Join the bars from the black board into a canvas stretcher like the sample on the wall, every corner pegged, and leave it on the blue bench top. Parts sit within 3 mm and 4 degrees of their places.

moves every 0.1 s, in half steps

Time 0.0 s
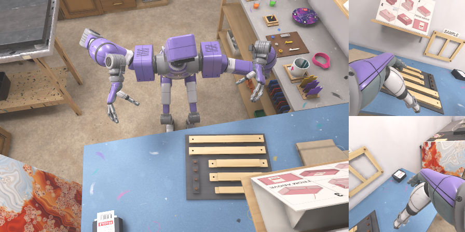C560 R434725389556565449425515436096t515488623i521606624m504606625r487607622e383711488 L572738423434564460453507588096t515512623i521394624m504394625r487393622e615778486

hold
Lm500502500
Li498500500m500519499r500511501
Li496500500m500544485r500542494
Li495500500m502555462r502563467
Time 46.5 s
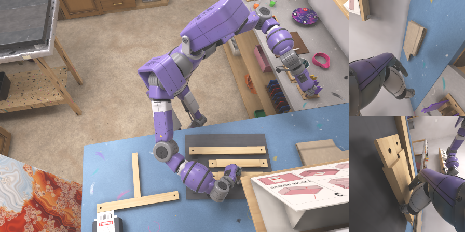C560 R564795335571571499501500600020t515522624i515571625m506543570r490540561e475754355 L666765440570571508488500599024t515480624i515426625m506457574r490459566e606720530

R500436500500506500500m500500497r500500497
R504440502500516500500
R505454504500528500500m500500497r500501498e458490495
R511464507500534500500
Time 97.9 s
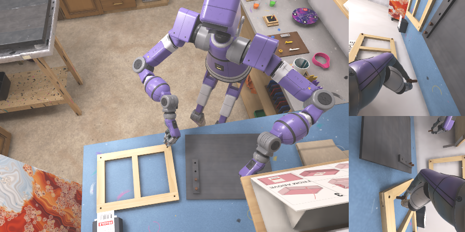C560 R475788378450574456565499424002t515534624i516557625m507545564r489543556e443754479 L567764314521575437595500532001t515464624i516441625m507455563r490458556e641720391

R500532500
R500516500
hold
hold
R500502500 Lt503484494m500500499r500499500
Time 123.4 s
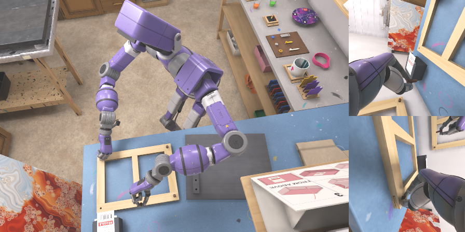C560 R386798365440573467546498411002t515534624i516557626m506545562r490543556e395758475 L449765299498574433600500497002t516465624i516443625m506454563r490457556e545721346

Rt500502499i500497499
Rt500499500i500501500
Rt500499500i500501500
Rt501499500i500502500
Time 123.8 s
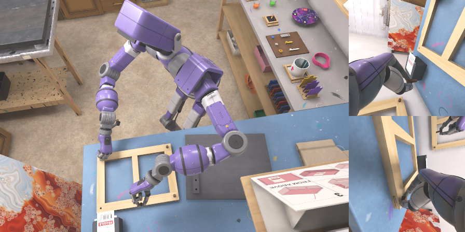C560 R386798365440573467546498411005t515532624i516558626m506545562r490543556e395758475 L449765299498574433600500497002t516465624i516443625m506454563r490457556e545721346

Rt501498500i500503500
Rt500494500i499509500m500500502r500499502
Rt501492500i499510500m500497504r500499505
Rt501492500i499509499m500500505r500499505
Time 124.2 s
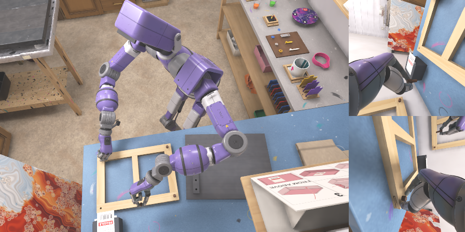C560 R386798365440573467546498411012t514528624i515566626m506544564r490542558e395758475 L449765299498574433600500497002t516465624i516443625m506454563r490457556e545721346

Ri499503499m500498506r500499506
R500498500i500499500m500500507r500499505
R500490500t500502501i500497501r500499504
R500480500t500504500m500501504
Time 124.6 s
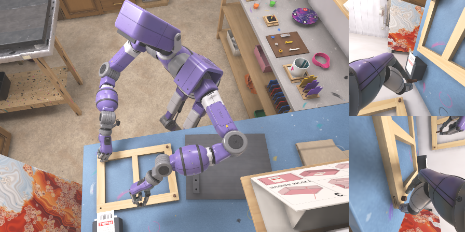C560 R386797365440573468546498411017t515523624i515568625m506543572r490541565e395757475 L449765299498574433600500497002t516465624i516443625m506454563r490457556e545721346

R499468498
R499456498
R500436500
R500418500
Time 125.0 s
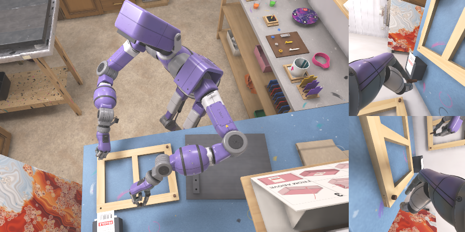C560 R385788365440573467546498411013t516526624i515567626m506543574r490540565e392754475 L449765299498574433600500497002t516465624i516443625m506454563r490457556e545721346

R500402500500506500500r500500501
R500390500503510500500e477452477
R502388499503512500500e479448470
R499386498500514500500e483448468
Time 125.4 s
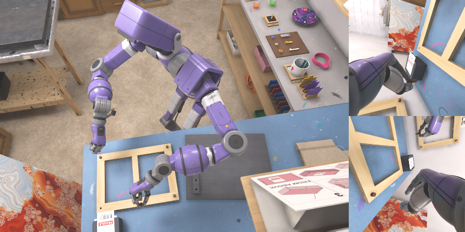C560 R385766365438573471541499409013t516527624i515567626m506543574r490540566e388745471 L449764299498574433600500497002t516465624i516443625m506454563r490457556e545721346

R497390502500514500500
R493386508501514502500
R491388512501514502500
R486392518500514500500
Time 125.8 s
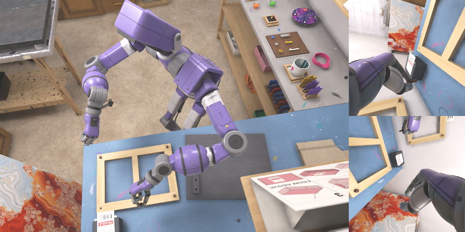C560 R384743367435572478531499405013t516527624i515567626m506543574r490540566e385734465 L449765299498574433600500497002t516465624i516443625m506454563r490457556e545721346

R477400533500514500500
R467408546501514502500
R456424560501514502500
R447440572500514500500
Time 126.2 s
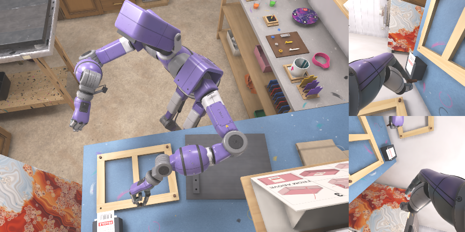C560 R378723376432572485522499402013t516527624i515567626m506543574r490540566e381724467 L449765299498574433600500497002t516465624i516443625m506454563r490457556e545721346

R440458582500516500500
R436468588501516502500e478482573
R434480592501514502500e481486580
R436488590500514500500 L493500501
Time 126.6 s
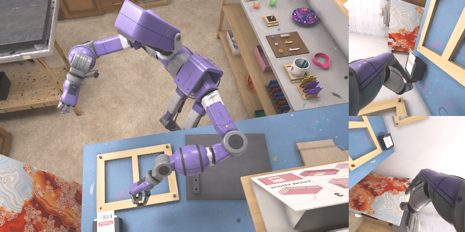C560 R365716395431572492511499401013t516527624i515567626m506543574r490540566e377720482 L449765299498574433600500497002t516465624i516443625m506454563r490457556e545721346

R436494588502514499500 L471500502500498500500
R435494589503514500500 L444502503500494500500
R435496589501514502500 L418506503500492500500
R433498590500516500500 L400512505500490500500
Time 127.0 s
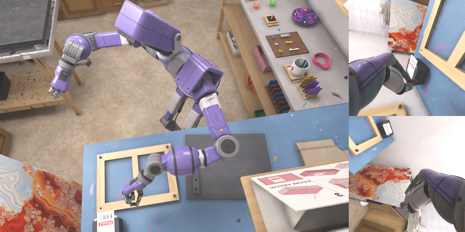C560 R352715414430572499502500400013t516527624i515567626m506543574r490540566e376720499 L439765299500574433600500501002t516465624i516443625m506454563r490457556e535728344

R433498593500516500500 L391516506500490500500
R434500592501514502500 L391520506500490500500
R434500592501514502500 L395526506498490501500
R433500590500514500500 L395532506497490500500
